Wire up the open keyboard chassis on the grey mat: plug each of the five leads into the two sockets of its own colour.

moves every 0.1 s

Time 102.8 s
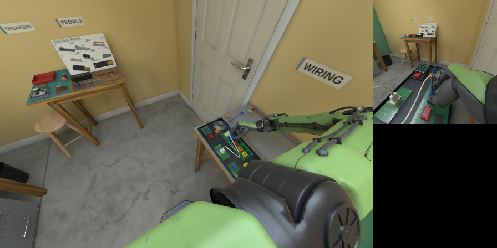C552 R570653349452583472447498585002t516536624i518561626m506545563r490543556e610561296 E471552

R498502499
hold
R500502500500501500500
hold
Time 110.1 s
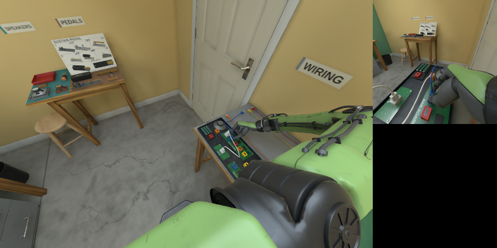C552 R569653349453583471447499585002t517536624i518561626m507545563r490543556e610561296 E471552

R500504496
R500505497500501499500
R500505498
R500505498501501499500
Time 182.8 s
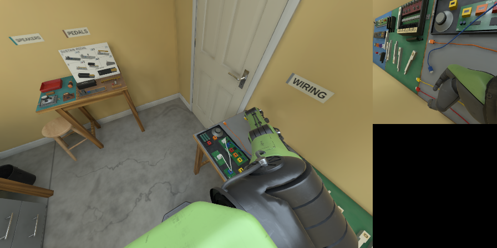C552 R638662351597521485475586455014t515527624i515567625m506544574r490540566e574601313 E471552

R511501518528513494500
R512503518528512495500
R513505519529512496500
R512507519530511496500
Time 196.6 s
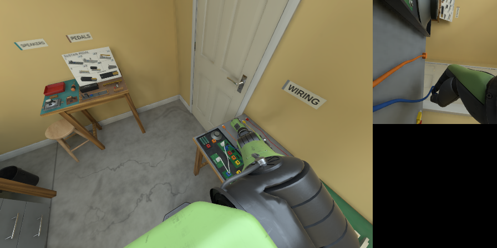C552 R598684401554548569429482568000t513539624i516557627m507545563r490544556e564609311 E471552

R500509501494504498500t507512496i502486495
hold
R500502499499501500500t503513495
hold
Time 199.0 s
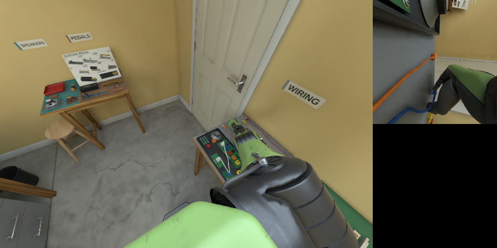C552 R598689401561556556435495575021t515520624i515568626m507543572r490540565e563610311 E471552

R499489496513492503500t500506501m500500502
R498488495512493502500t500505500
R497489495510493502500
R497490496507494501500
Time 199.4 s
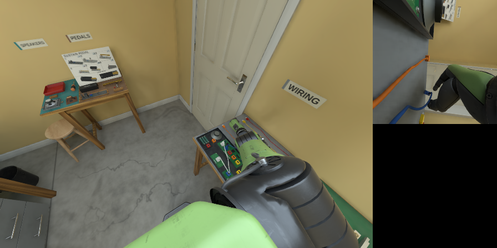C552 R596684400552547571427480566015t515526624i515568626m507543574r490540566e564610310 E471552

R498493496505496501500
R499496497
hold
hold
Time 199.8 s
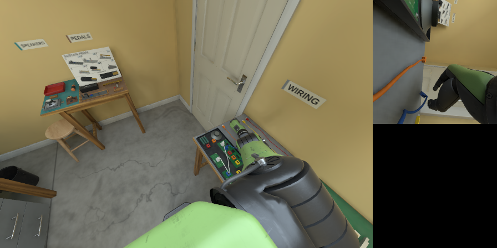C552 R596683399549544575425477562014t515526624i515568626m507543574r490540566e564610310 E471552

hold
hold
hold
hold
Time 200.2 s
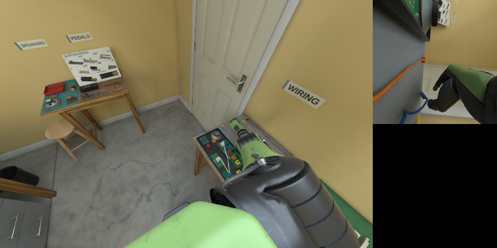C552 R596683399549544575425477562014t515526624i515568626m507543574r490540566e564610310 E471552

hold
hold
hold
hold
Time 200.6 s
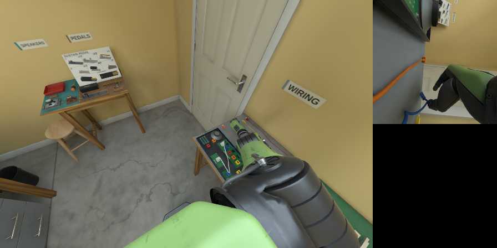C552 R596683399549544575425477562014t515526624i515568626m507543574r490540566e564610310 E471552

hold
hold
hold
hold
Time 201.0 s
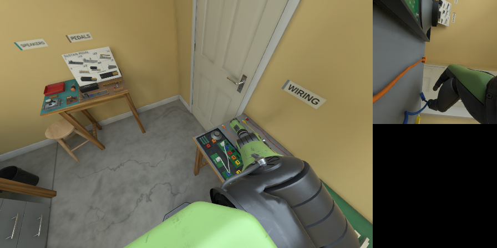C552 R596683399549544575425477562014t515526624i515568626m507543574r490540566e564610310 E471552

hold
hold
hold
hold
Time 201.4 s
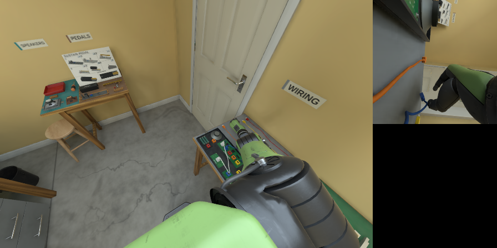C552 R596683399549544575425477562014t515526624i515568626m507543574r490540566e564610310 E471552

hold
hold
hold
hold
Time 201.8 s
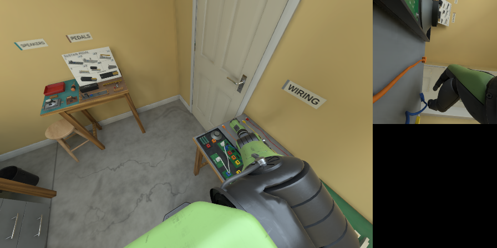C552 R596683399549544575425477562014t515526624i515568626m507543574r490540566e564610310 E471552

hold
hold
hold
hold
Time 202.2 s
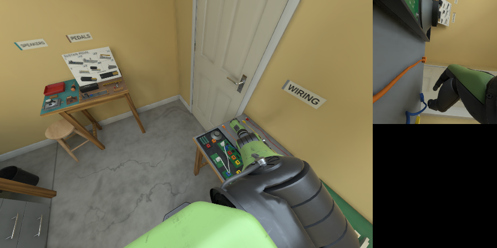C552 R596683399549544575425477562014t515526624i515568626m507543574r490540566e564610310 E471552

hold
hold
R501492501503496500500
R503483501506491501500
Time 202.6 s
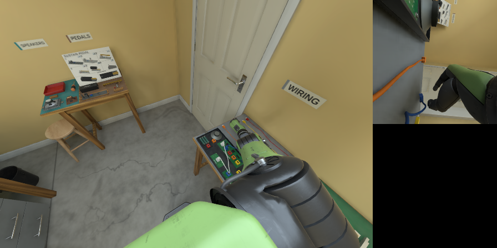C552 R596682399547543577424476560014t515526624i515568626m507543574r490540566e566611308 E471552

R506473499507488501500
R506466498507486501500
R505459498505484500500
R504453497502484499500
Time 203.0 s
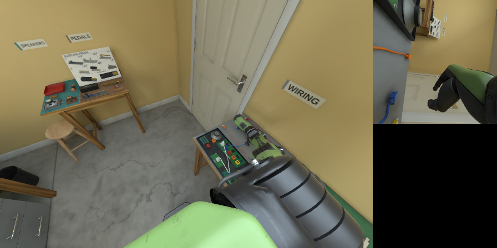C552 R598668399531536588414471542014t515526624i515568626m507543574r490540566e580610297 E471552

R504449498499484498500
R503447498497484497500
R502446498494485494500
R502446499492485492500
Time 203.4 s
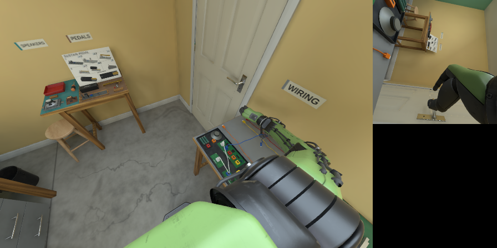C552 R599646399512540591405477522014t515526624i515568626m507543574r490540566e600595291 E471552

R502446500490485491500
R502446501488485489500
R501446503485484487500
R499446504483484486500
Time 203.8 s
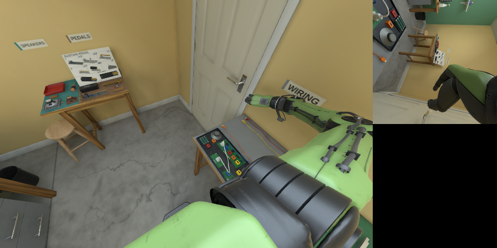C552 R599624399500555584400495503014t515526624i515568626m507543574r490540566e608565297 E471552

R499448505482485485500
R498451506482487485500
R498457506483491486500
R498463506485493487500
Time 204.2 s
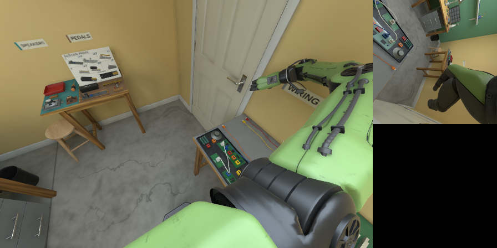C552 R599605400499575566402514483014t515526624i515568626m507543574r490540566e599541312 E471552

R498473505489496490500
R498481503493498493500
R500490501
R500496500499500499500
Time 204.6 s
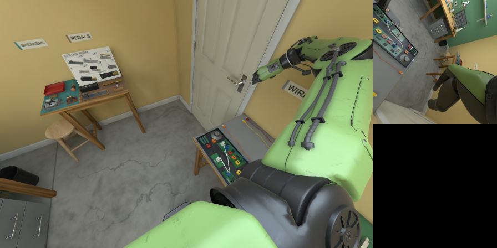C552 R598596401505582557405522477014t515526624i515568626m507543574r490540566e591535319 E471552

hold
hold
hold
hold
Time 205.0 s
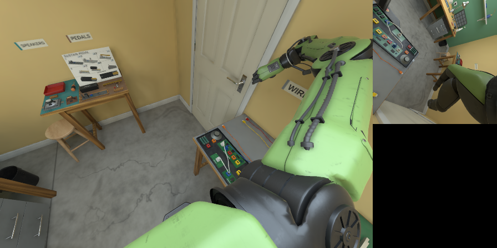C552 R598596401505582557405522477014t515526624i515568626m507543574r490540566e590535319 E471552

R501499500
R501499499
hold
hold
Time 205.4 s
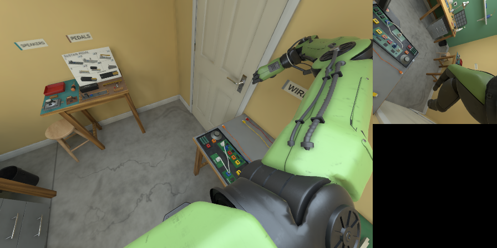C552 R599596401505582557405522477014t515526624i515568626m507543574r490540566e590535319 E471552

R500500500
hold
hold
R500501500
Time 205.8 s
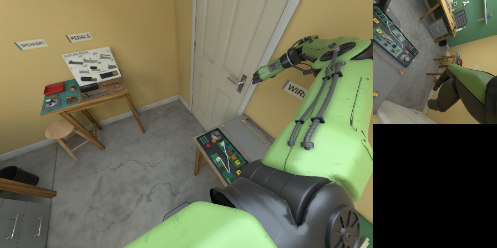C552 R599596401505582557405522477014t515526624i515568626m507543574r490540566e591535319 E471552

R499503500e500504500
R499507499e500508500
R500511500e500512500
R500515500e500515500
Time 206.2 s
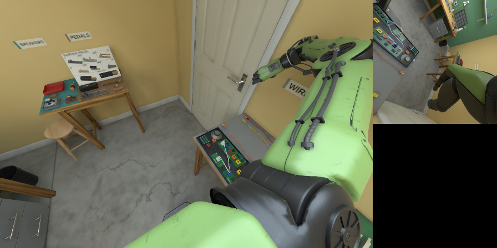C552 R599596401505582557405522477014t515526624i515568626m507543574r490540566e591535319 E471552

R500518500e500519500
R500521500e500521500
R500524500e500523500
R499526500e501523500
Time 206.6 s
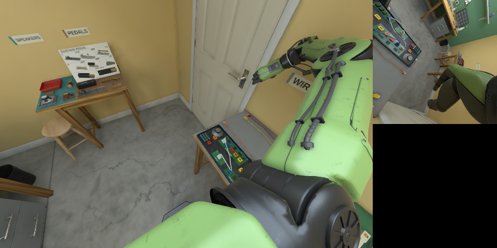C552 R599597401505582557405522477014t515526624i515568626m507543574r490540566e591535319 E471552

R499525500e501523500
R500524500e500523500
R500523500e500523500
R500522500e500522500
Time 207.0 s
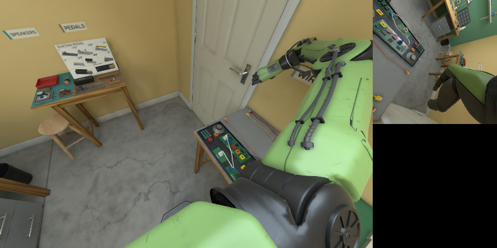C552 R599598401505582557405522477014t515526624i515568626m507543574r490540566e591536319 E471552

R500522500e500522500
R500522500e500522500
R500522500e500522500
R500522500e500522500
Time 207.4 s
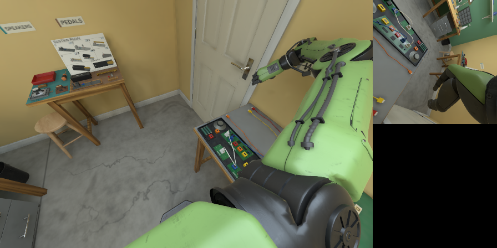C552 R599598401505582557405522477014t515526624i515568626m507543574r490540566e591536319 E471552

R500523500e500522500
R500522500e500522500
R500522500e500522500
R500522500e500522500
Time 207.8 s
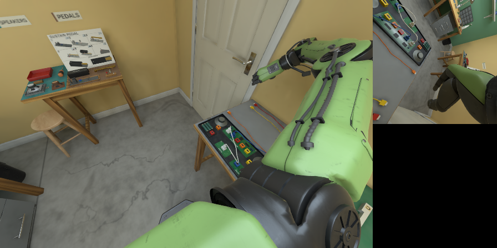C552 R599598401505582557405522477014t515526624i515568626m507543574r490540566e591536319 E471552

R500521500e500522500
R500522500e500522500
R499522500e500522500
R499523500e500522500
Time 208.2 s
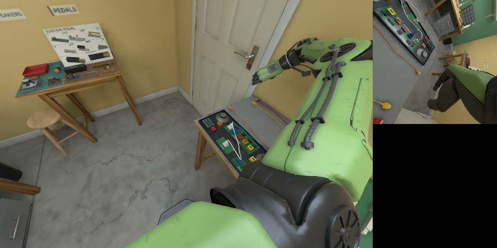C552 R599598401505582557405522477014t515526624i515568626m507543574r490540566e591536319 E471552

R500522500e500522500
R500522500e500522500
R500521500e500522500
R500522500e500522500
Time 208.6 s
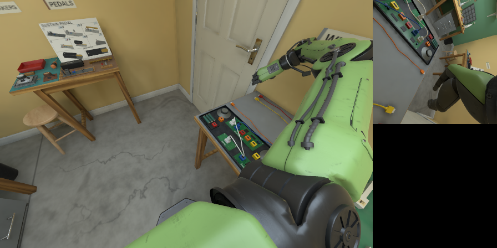C552 R599598401505582557405522477014t515526624i515568626m507543574r490540566e591536319 E471552

R500522500e500522500
R500522500e500522500
R500522500e500522500
R500523500e500522500
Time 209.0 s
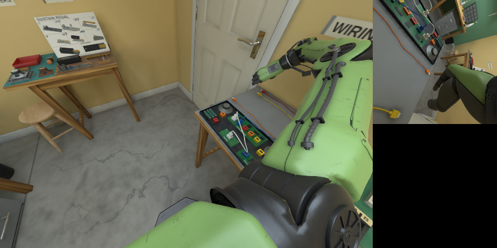C552 R599597401505582557405522477014t515526624i515568626m507543574r490540566e591536319 E471552

R499522500e500522500
R500520500e500521500
R500517500e499520500
R500515500e499519501
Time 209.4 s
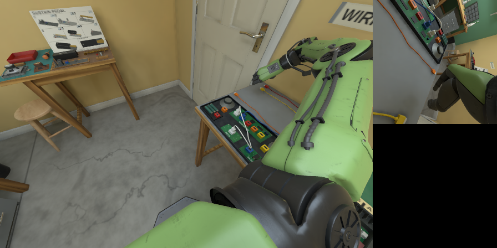C552 R599597401505582557405522477014t515526624i515568626m507543574r490540566e591535319 E471552

R499511500e499514501
R499507500e500508500
hold
hold
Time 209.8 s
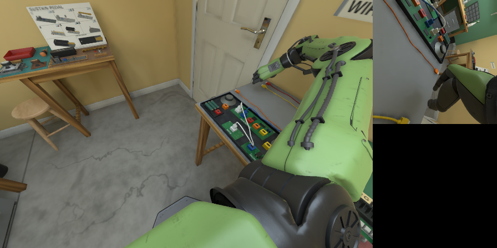C552 R599596401505582557405522477014t515526624i515568626m507543574r490540566e590535319 E471552

hold
hold
R500505500
R500508500
R500506500e501502500
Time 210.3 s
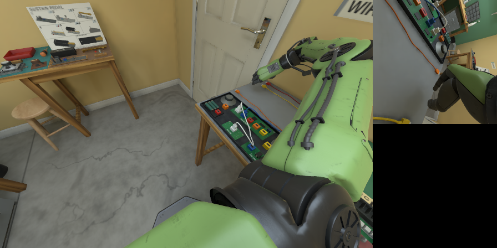C552 R599597401505582557405522477014t515526624i515568626m507543574r490540566e591535319 E471551

Re501497499
R499499500501500499500e501492499
hold
hold
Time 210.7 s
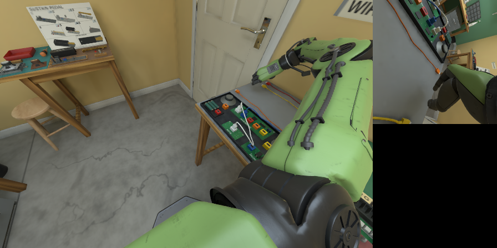C552 R599598402506581558406523477014t515526624i515568626m507543574r490540566e591536319 E471552

R501501499
R500498500
R500493500500500500500e500494500
R499488499e500489500
